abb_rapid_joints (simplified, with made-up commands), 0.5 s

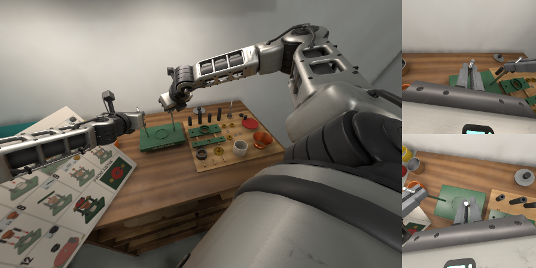R joints 108 62 -121 108 -121 51 63, 544 -307 166, 61 -2 -79, -4 -100 0, 8. L joints 90 -4 -116 65 13 -18 -83, 599 -197 169, 62 -68 -39, -74 -67 0, 8. Torso joints 400. Base. Head -44 44. Camera 103 -59 497, 51 -50 -70, -70 -72 0
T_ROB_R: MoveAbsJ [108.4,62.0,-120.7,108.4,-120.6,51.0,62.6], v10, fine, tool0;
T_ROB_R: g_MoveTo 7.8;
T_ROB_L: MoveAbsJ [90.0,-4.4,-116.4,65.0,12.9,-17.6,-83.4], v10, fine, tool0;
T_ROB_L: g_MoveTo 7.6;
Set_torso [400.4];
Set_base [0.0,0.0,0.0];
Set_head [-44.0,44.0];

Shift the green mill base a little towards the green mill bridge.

T_ROB_R: MoveAbsJ [106.5,62.6,-120.5,110.0,-124.4,50.9,66.0], v20, fine, tool0;
T_ROB_R: g_MoveTo 0.2;
T_ROB_L: MoveAbsJ [86.6,-2.9,-113.8,65.4,7.8,-18.0,-83.4], v30, fine, tool0;
T_ROB_L: g_MoveTo 0.0;
Set_torso [401.9];
